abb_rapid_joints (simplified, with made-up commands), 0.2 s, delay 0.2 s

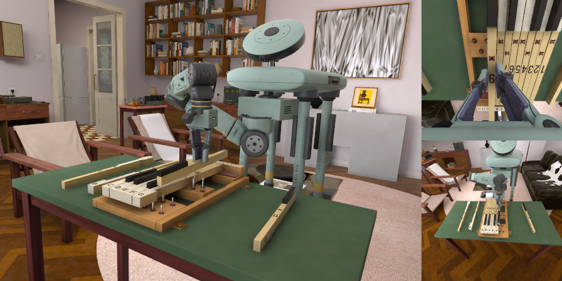R joints 60 116 -66 114 -53 100 54, 587 44 1010, -4 0 -100, 17 -99 -1, 14. Torso joints 590. Base. Camera 1246 670 1229, -73 -66 -18, -67 74 4
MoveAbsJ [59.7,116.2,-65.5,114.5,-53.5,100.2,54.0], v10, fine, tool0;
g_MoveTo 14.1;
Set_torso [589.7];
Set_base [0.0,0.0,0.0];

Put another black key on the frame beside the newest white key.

MoveAbsJ [60.1,115.3,-66.6,115.6,-54.6,99.2,53.9], v50, fine, tool0;
g_MoveTo 0.3;
